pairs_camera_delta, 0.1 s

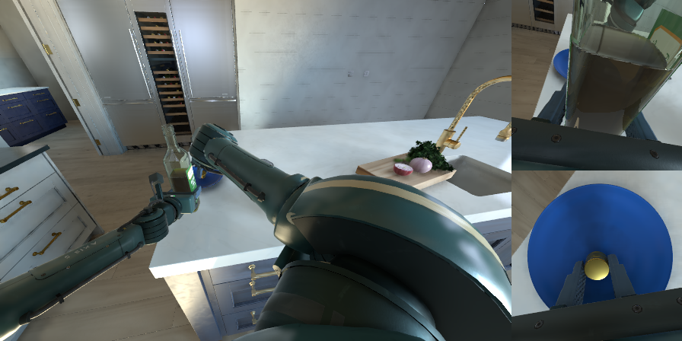R -245 12 786, -31 69 65, 46 -49 74, 31. L -228 64 571, 0 -27 96, 100 -1 0, 62. Camera 472, 0 -84 -54

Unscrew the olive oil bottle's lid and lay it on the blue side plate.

R: position x=+0 y=+6 z=+3 rotation rx=+0.0 ry=-0.3 rz=+0.4 grip=+15 | L: position x=+0 y=-1 z=-1 rotation rx=+0.1 ry=+0.0 rz=+0.0 grip=-10
